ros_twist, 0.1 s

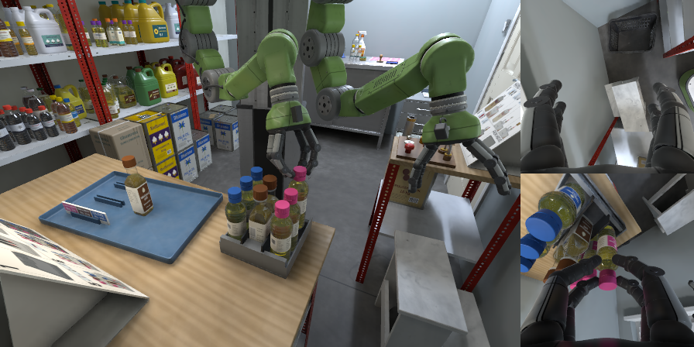R 440 158 179, 34 24 -91, -58 82 0, 14, tips 18 -15 147, 18 15 147, -18 20 145, -18 -19 145. L 422 485 172, 33 27 -91, -45 -80 -40, 126, tips 18 74 147, 18 -74 147, -18 -74 147, -18 74 147. Base. Camera 942 193 472, -83 -19 -52, -22 98 -1

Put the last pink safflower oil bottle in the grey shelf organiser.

right_twist: {linear: {x: 0.002, y: 0.000, z: -0.067}, angular: {x: 0.00, y: 0.00, z: 0.00}}
right_gripper: {position: 0.014}
right_thumb: {thumb_x: 0.000, thumb_y: 0.000, thumb_z: 0.000}
right_index: {index_x: 0.000, index_y: 0.000, index_z: 0.000}
right_middle: {middle_x: 0.000, middle_y: 0.000, middle_z: 0.000}
right_ring: {ring_x: 0.000, ring_y: 0.000, ring_z: 0.000}
left_twist: {linear: {x: 0.000, y: 0.000, z: 0.000}, angular: {x: 0.00, y: 0.00, z: 0.00}}
left_gripper: {position: 0.126}
left_thumb: {thumb_x: 0.000, thumb_y: 0.000, thumb_z: 0.000}
left_index: {index_x: 0.000, index_y: 0.000, index_z: 0.000}
left_middle: {middle_x: 0.000, middle_y: 0.000, middle_z: 0.000}
left_ring: {ring_x: 0.000, ring_y: 0.000, ring_z: 0.000}
cmd_vel: {linear: {x: 0.000, y: 0.000}, angular: {z: 0.00}}
